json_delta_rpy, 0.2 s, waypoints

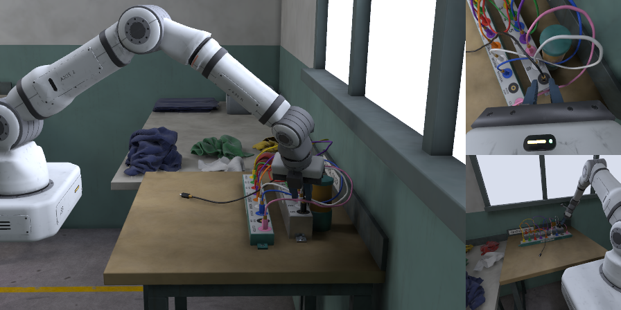R 739 -48 968, 19 49 -85, 93 -37 -1, 22. Camera 532 -1305 1420, 3 96 -27, 100 -3 0

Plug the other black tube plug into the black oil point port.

{"arm": {"position": {"x": -2.1, "y": -2.6, "z": 51.5}, "rotation": {"roll": 1.1, "pitch": 1.7, "yaw": -6.1}}}
